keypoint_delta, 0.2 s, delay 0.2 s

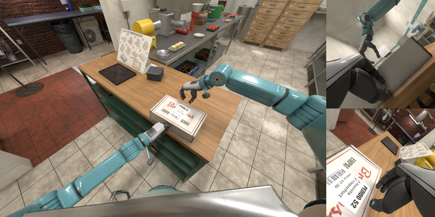R 133 429 433, -1 100 1, -74 -2 68, 28, tips 15 25 125, 21 69 126, 4 68 125. L 20 521 299, 50 71 50, -50 71 -50, 7, tips 15 -30 124, 16 -59 125, 6 -44 75. Base. Camera 557, 0 76 65, 100 0 0

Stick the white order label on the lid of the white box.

R507515507499500501499500501t500500500i500499500m500501500 L515500520497504498502498503t500500500i498493501m500500500 B500500500
